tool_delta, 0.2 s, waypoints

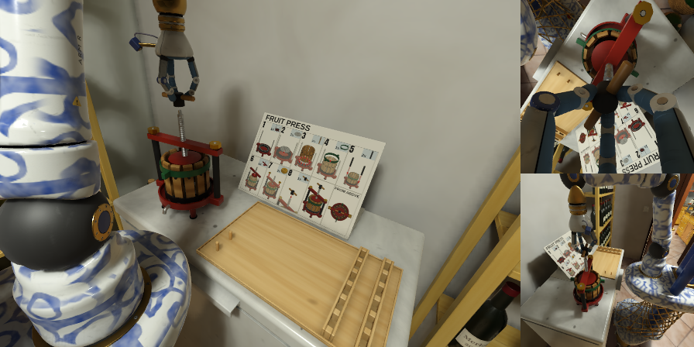R -213 154 670, -1 100 -4, 40 4 91, 23, tips 0 -22 146, 15 10 145, -17 10 145. Base. Camera 514, 3 50 87, 100 -5 0

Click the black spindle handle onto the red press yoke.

R500501502500501500485t500519491i486486491m514486491 B500500500
